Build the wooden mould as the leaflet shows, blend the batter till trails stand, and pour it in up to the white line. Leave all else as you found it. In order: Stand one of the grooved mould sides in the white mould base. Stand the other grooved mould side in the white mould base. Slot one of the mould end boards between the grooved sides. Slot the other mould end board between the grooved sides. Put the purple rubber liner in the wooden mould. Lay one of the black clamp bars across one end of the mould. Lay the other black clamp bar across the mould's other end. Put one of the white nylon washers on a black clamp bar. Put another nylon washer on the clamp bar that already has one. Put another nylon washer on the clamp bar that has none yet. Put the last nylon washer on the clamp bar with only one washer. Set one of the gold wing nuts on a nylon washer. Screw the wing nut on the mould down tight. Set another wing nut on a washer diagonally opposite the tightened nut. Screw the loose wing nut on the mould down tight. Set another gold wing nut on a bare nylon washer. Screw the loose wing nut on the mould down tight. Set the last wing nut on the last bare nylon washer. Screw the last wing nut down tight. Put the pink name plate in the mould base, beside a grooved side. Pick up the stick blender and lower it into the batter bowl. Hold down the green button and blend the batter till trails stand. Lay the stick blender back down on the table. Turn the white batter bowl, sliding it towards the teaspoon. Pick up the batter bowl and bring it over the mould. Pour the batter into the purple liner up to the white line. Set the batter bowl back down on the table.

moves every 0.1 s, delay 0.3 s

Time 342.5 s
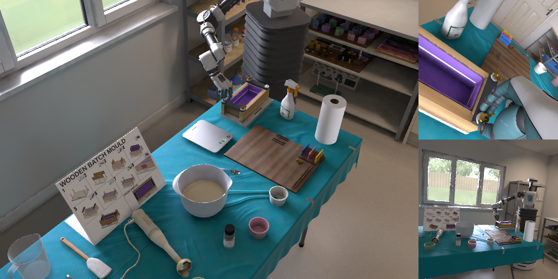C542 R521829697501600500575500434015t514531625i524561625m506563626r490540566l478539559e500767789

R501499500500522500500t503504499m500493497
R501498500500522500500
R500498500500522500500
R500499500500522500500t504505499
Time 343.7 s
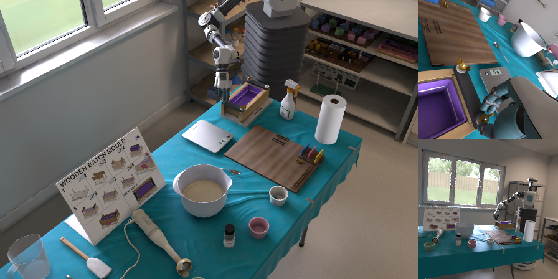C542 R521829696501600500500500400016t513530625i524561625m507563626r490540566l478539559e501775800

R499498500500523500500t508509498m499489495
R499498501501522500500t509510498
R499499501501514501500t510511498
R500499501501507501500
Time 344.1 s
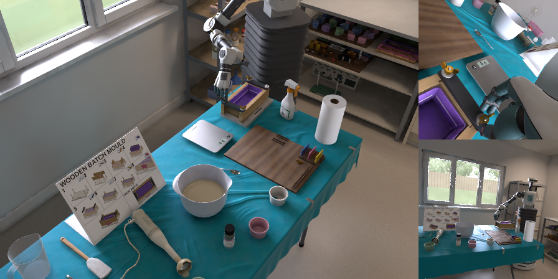C542 R521829696500600499472499404016t512530625i524561625m507562626r490540566l478539559e509783799

Rt511512497m498488495
Rt512513497
Rt513514496m498488494
Rt514514496
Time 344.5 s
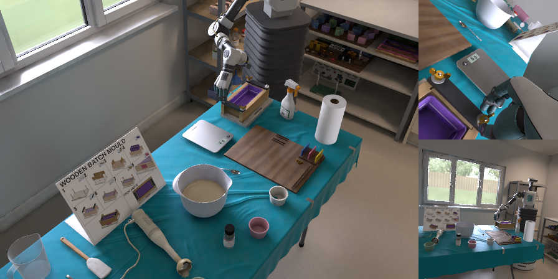C542 R521829695500600500457500410017t511530625i524561625m507562626r490540566l478539559e515788798

Rt514515496m499487494
R499498502500497500500
R499498502500490500500t515516496
R500498502500484501500t515516495m499487494
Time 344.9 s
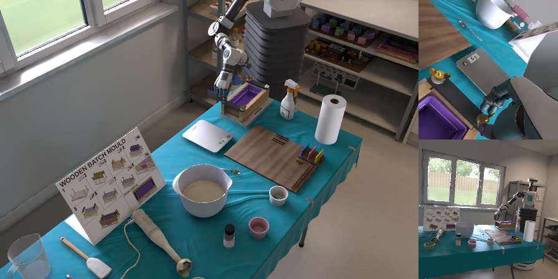C542 R521829695500600500457500410016t512530625i524561625m506562626r490540566l478539559e515788797

R500498502500481501500t514516495
R500498502500480500500t513516495m499487494
R501498502500480500500
R501497501500481500500t509508496i500506500m499493495
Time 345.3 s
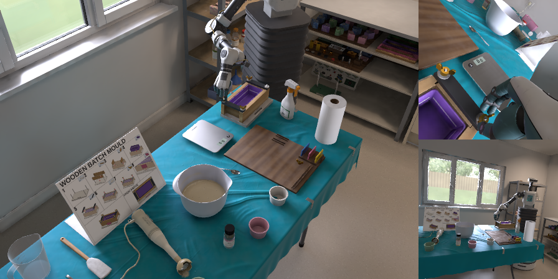C542 R521829696500600500469500405015t515531625i524561625m506562626r490540566l478539559e511785799

R502497501500481500500t507506496m500494495
R502495501500481500500t506504496m500496495
R502493501500481500500t504503498m500497497
R502493501500485500500t501502499m500499498
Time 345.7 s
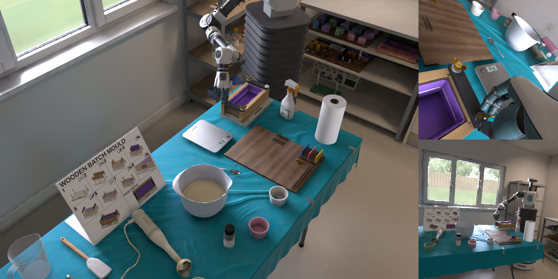C542 R520829696500600500498500400013t521534624i524563625m505561624r490540566l478539559e503778800

R501496501500492499500t499501500m500501500
Rt497499500m500504502
R500499500500500500500t496497501m500506504
Rt494495502m501506503
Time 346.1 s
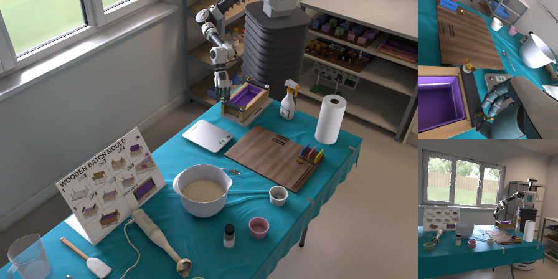C542 R521828697500600500520500402013t524534622i524566625m506559621r490540566l478539559e498771799

Rt494494502
hold
hold
hold
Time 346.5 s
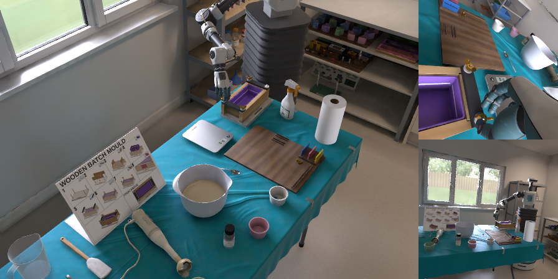C542 R521828697500600500522500402020t518531623i524567625m506565625r490540566l478539559e497770798

R502500500
hold
hold
hold
R499494500
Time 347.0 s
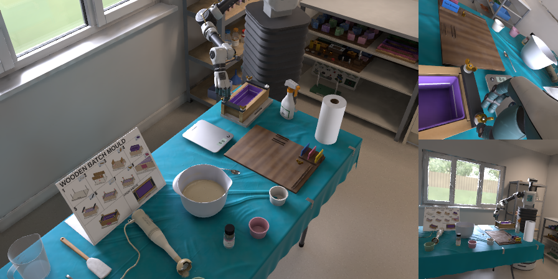C542 R521828697500600500522500402024t515528624i524567625m507566625r490540566l478539559e498770798

R497490500500502500500t500495500i500504500m500504500
R492485498500505500500
R487483497499509500500
R486486496499509500500
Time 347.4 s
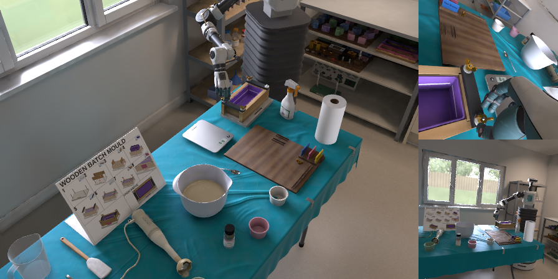C542 R520827696500600500521500402024t515528624i524567625m507566625r490540566l478539559e498770798

R489491497499507500500
R495496498500504500500
R498498500500502500500
hold
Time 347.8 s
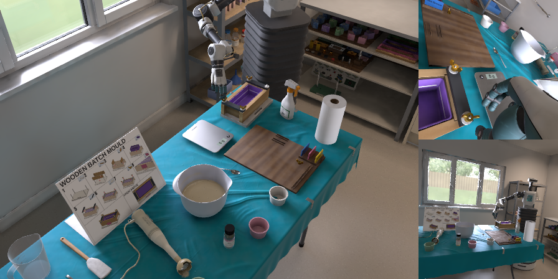C542 R516823695500600499511499401032t515523624i524570625m507570625r490540566l478539559e494763798

R501498501
hold
B502500502
B507500506
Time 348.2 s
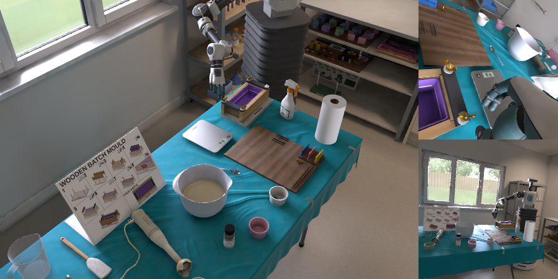C542 R515822695501600499508499400032t515523624i524570625m507570625r490540566l478539559e493762797

B514499513
B522499520
B530498527
B536498532
B541498537
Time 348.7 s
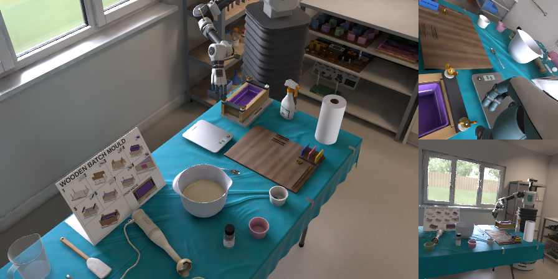C542 R518822691501600498510498401032t515523624i524570625m507570625r490540566l478539559e495762793

B545499542
B549499546
B551499547
B553499548
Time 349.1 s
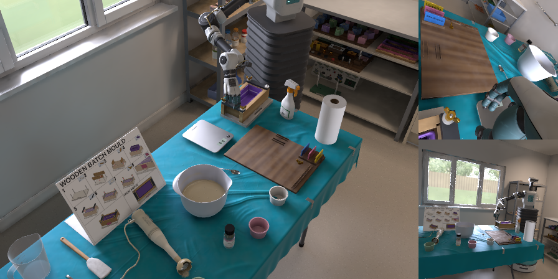C542 R535822670501600499519499402032t515523624i524570625m507570625r490540566l478539559e503762769

B552499548
B551499547
B549498545
B546498542
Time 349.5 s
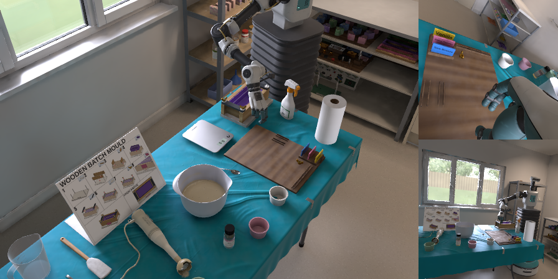C542 R565822641501600499532499405032t515523624i524570625m507570625r490540566l478539559e520762736

B541499538
B535499533
B528499527
B522499521
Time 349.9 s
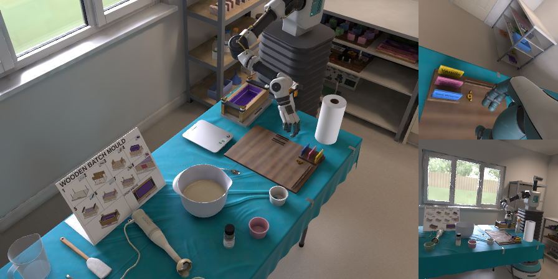C542 R598822618501600499545499410032t515523624i524570625m507570625r490540566l478539560e540762706

B515499513
B507499506
hold
hold
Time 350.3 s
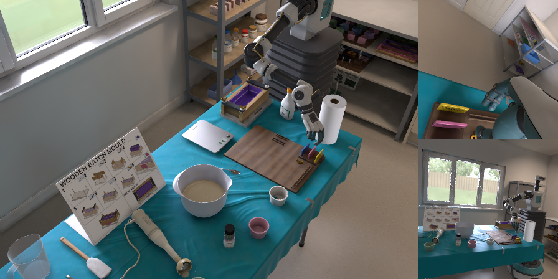C542 R620822606501600499552499414032t515523624i524570625m507570625r490540566l478539560e554761689

hold
hold
hold
hold
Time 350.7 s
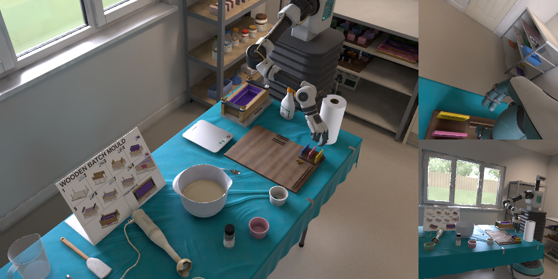C542 R622822605501600499553499415032t515523624i524570625m507570625r490540566l478539560e557761686

hold
hold
R497503498500502500500
R493510494500506500500
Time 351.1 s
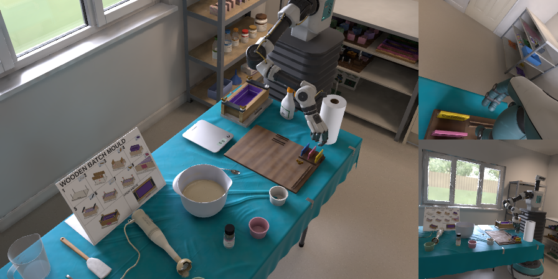C542 R623822605501600499553499415032t515523624i524570625m507570625r490540566l478539560e557762686

R486522490500511500500
R481532489500515500500
R475539493500518501500
R473540500500519501500
